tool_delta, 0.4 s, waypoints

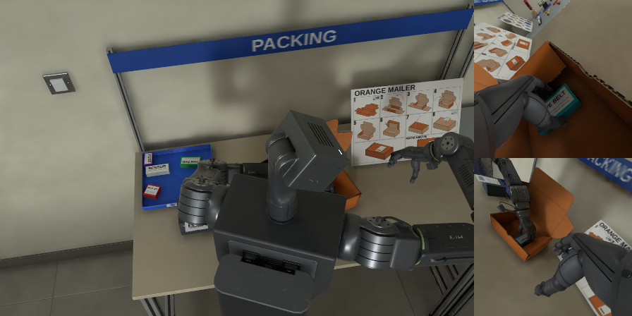R 465 1091 849, -17 98 -13, -61 0 79, 70, tips 13 -2 104, 18 81 105, 3 81 105, -11 81 102, -23 80 90. L 245 1307 911, 0 100 0, -93 0 -38, 40, tips 13 -15 105, 18 -68 106, 4 -67 105, -10 -67 102, -23 -64 92. Base. Camera 1327, -4 76 65, 100 5 0

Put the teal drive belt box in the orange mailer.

R500501500500500499501t500500500i500500500m500500500r500500500l500501500 L501499501500500500485t500486497i500507499m499505499r500502500l500500500 B501501499
